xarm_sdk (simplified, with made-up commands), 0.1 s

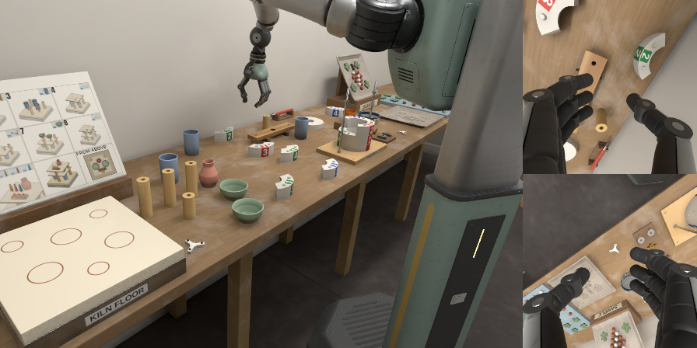R 501 -369 352, 0 0 -100, 0 100 0, 49, tips 0 -35 144, 23 33 146, 0 33 146, -23 33 146. L 632 349 168, 5 7 -100, 64 76 9, 41, tips 0 30 145, 23 -29 147, 0 -29 147, -23 -29 146. Base. Camera -717 753 536, 85 -29 -44, -30 -95 5
right.set_servo_cartesian([501.3, -369.1, 352.2, 179.9, -0.1, 180.0])
right.set_gripper_position(333)
right.move_thumb(0.0, -34.5, 144.4)
right.move_index(23.0, 32.6, 146.3)
right.move_middle(0.0, 32.6, 146.3)
right.move_ring(-23.0, 32.6, 146.3)
left.set_servo_cartesian([632.3, 348.8, 168.0, 174.7, -0.4, 139.7])
left.set_gripper_position(277)
left.move_thumb(0.0, 30.1, 144.8)
left.move_index(23.0, -28.7, 146.6)
left.move_middle(0.0, -28.7, 146.7)
left.move_ring(-23.0, -28.6, 146.5)
base.move(0.0, 0.0, 0.0)

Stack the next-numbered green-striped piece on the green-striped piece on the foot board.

right.set_servo_cartesian([501.4, -369.3, 352.2, 179.9, -0.1, 180.0])
right.set_gripper_position(340)
right.move_thumb(0.0, -35.0, 144.5)
right.move_index(23.0, 33.4, 146.4)
right.move_middle(0.0, 33.4, 146.4)
right.move_ring(-23.0, 33.4, 146.4)
left.set_servo_cartesian([647.4, 397.0, 157.3, 173.9, -0.6, 127.0])
left.set_gripper_position(279)
left.move_index(23.0, -28.8, 146.5)
left.move_middle(0.0, -28.5, 146.6)
left.move_ring(-23.0, -28.7, 146.4)
base.move(0.0, -0.1, 0.0)
